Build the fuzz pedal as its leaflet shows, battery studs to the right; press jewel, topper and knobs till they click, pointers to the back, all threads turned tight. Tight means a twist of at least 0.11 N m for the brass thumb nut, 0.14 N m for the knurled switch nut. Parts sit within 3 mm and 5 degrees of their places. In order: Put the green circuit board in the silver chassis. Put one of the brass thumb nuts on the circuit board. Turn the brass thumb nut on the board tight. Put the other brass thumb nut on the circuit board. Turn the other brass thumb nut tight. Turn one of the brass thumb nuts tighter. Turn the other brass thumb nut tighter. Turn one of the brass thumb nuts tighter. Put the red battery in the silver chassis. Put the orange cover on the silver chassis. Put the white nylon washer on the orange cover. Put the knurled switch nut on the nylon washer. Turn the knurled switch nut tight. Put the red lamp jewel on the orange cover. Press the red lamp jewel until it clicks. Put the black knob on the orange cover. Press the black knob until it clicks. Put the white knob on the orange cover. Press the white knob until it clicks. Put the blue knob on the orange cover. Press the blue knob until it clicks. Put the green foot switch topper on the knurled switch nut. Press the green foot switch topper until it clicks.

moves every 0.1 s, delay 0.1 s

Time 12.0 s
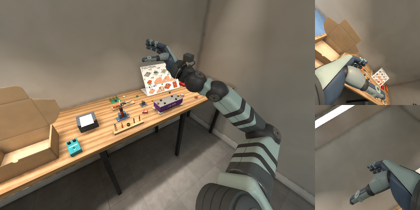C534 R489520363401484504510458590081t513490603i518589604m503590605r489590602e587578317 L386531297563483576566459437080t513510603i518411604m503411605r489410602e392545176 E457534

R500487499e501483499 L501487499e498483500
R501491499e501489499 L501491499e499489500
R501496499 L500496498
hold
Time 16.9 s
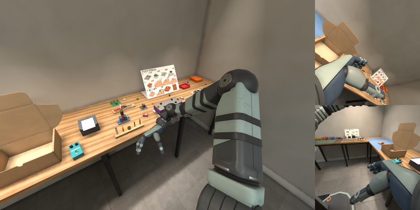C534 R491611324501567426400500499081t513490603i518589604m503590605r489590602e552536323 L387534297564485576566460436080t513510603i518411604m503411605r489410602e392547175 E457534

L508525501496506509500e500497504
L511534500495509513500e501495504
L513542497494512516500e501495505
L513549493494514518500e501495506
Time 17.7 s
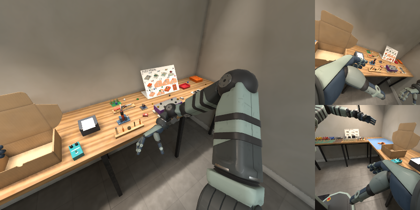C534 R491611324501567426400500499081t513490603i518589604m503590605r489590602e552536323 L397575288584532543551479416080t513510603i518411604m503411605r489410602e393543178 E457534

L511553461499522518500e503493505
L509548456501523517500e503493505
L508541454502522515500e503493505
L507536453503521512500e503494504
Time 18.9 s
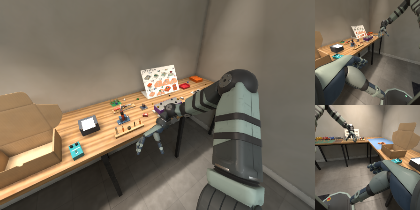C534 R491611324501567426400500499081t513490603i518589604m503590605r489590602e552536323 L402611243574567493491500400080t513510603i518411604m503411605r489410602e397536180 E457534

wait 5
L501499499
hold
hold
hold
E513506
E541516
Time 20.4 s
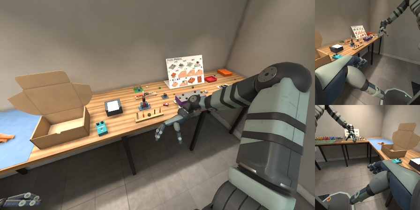C541 R522608322477567429405500531081t513490603i518589604m503590605r489590602e580533301 L412608274568567470459500409080t513510603i518411604m503411605r489410602e388533216 E476542

E597539
E563525
hold
hold
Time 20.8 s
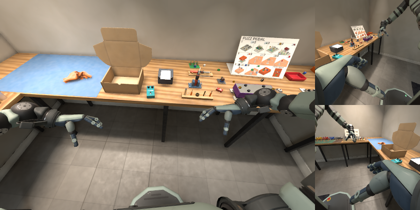C550 R557604307451567444424500565081t513490603i518589604m503590605r489590602e602529265 L436605305551567446427500431080t513510603i518411604m503411605r489410602e391530261 E499551

hold
hold
hold
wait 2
B501498501
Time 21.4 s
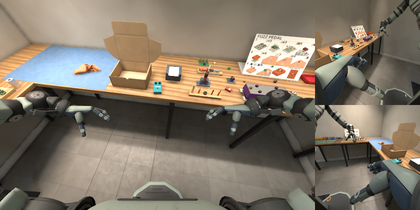C551 R559604306450567445426500567081t513490603i518589604m503590605r489590602e603529263 L438604307549567444425500433080t513510603i518411604m503411605r489410602e392530264 E500552

B505493502
B509487503
B513481505
B516476507
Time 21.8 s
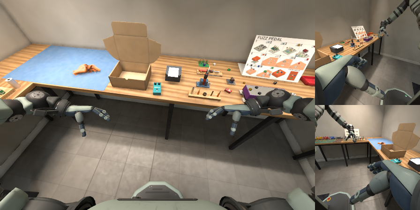C551 R559604306450567445426500567081t513490603i518589604m503590605r489590602e604529264 L439604307550567444425500433080t513510603i518411604m503411605r489410602e393530265 E500552

L503499499 B520471508
B523466510
B527462511
B530457512
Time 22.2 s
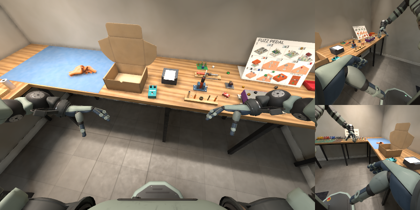C551 R559604306450567445426500567081t513490603i518589604m503590605r489590602e603529264 L438604307550567444425500433080t513510603i518411604m503411605r489410602e393530265 E500552

B532454513
B535450515
B537448515
B538446515
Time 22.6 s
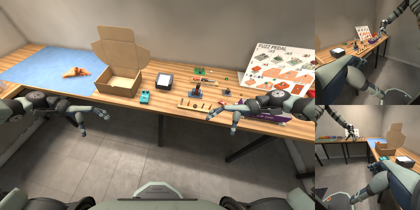C551 R559604306450567445426500567081t513490603i518589604m503590605r489590602e603529263 L438604307550567444425500433080t513510603i518411604m503411605r489410602e392530265 E500552

B539444516
B541442517
B541441517
B541441517
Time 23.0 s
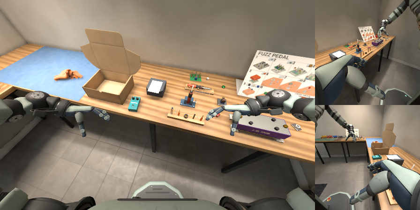C551 R559604306450567445426500567081t513490603i518589604m503590605r489590602e603529263 L438604307550567444425500433080t513510603i518411604m503411605r489410602e392529265 E500552

B541442517
B540443517
B539444516
B537447515
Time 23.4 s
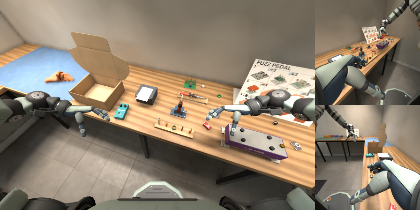C551 R558604306450567445426500567081t513490603i518589604m503590605r489590602e602529262 L438604307549567444425500433080t513510603i518411604m503411605r489410602e392529264 E500552

B536449514
B533453514
B530456513
B528459512
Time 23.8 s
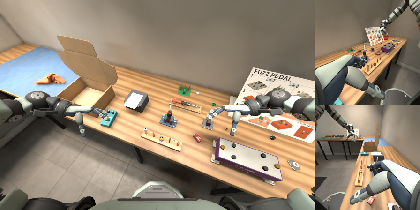C551 R558604306450567445426500567081t513490603i518589604m503590605r489590602e602529262 L438604306549567444425500433080t513510603i518411604m503411605r489410602e392529264 E500552

B525464510
B521469509
B518474507
B515479506
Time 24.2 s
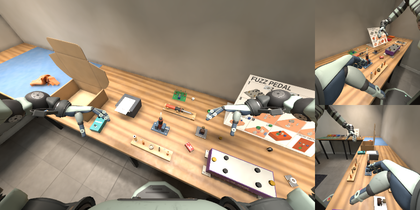C551 R558604306450567445426500567081t513490603i518589604m503590605r489590602e602529262 L438604306549567444425500433080t513510603i518411604m503411605r489410602e391529264 E500552

B510485504
B506490503
hold
hold
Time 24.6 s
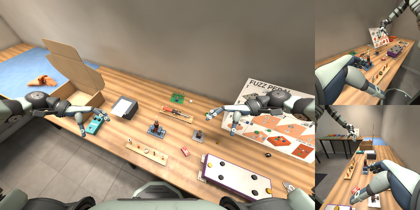C551 R558604306450567445426500567081t513490603i518589604m503590605r489590602e602529262 L438604306549567444425500433080t513510603i518411604m503411605r489410602e391529264 E500552

hold
hold
hold
hold
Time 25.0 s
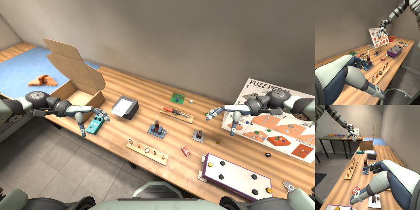C551 R559604306450567445426500567081t513490603i518589604m503590605r489590602e603529263 L438604307550567444425500433080t513510603i518411604m503411605r489410602e392529264 E500552

hold
hold
hold
hold
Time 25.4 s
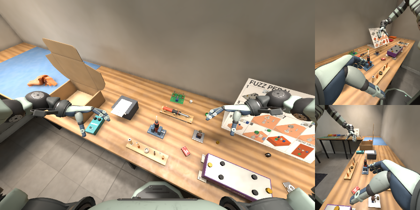C551 R559604306450567445426500567081t513490603i518589604m503590605r489590602e603529263 L438604307549567444425500433080t513510603i518411604m503411605r489410602e392529264 E500552

hold
Rr500499500
Ri501500500r500485501
Ri502500500m501500500r500459492
Rm502500500r502448467
Rr502464457
